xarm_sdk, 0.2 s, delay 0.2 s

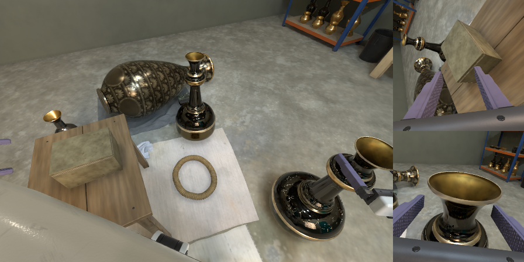R 580 -359 522, 95 26 -20, 26 -97 0, 128. L 194 535 632, 73 -35 -58, -67 -24 -70, 60. Head 20 50. Camera 143 27 993, 60 22 -76, 34 -94 0
right.set_servo_cartesian([580.3, -359.0, 522.3, -179.4, -78.6, 14.6])
right.set_gripper_position(850)
left.set_servo_cartesian([193.8, 535.3, 632.0, -129.7, -24.5, -96.6])
left.set_gripper_position(399)
head.move(20.2, 49.9)

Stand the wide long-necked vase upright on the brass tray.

right.set_servo_cartesian([509.2, -378.1, 548.4, -179.4, -78.6, 14.6])
left.set_servo_cartesian([193.7, 535.4, 632.4, -129.7, -24.4, -96.6])
